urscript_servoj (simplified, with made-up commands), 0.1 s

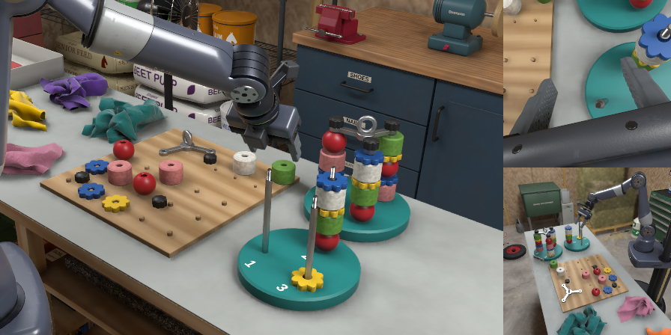R joints 15 26 85 38 51 -72, 587 -28 232, 48 36 -80, 61 -79 0, 70. Torso joints 521. Base. Camera 49 -909 719, 43 78 -45, 88 -47 4
servoj([0.2551, 0.4460, 1.4882, 0.6551, 0.8879, -1.2509])
rq_move(92)
set_torso([0.521])
set_base([0.000, 0.000, 0.0000])

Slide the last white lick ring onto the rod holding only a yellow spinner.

servoj([0.1400, 0.4839, 1.4806, 0.6444, 0.8138, -1.1871])
set_base([0.000, 0.000, 0.0001])
